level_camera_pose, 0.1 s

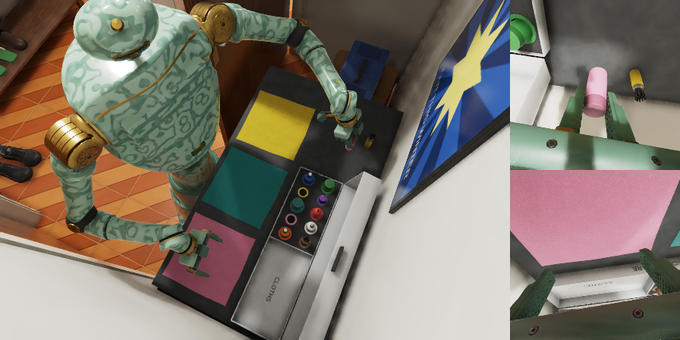R -198 1207 161, 45 88 -16, 33 1 94, 110. L 289 1142 547, 30 94 -18, 51 1 86, 25. Base. Camera 1299, -4 93 36, 100 5 0
R450802290545588484533501594110 L572786387530594482551501586025 B500500500

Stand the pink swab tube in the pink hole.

L564786377527594478561501579021
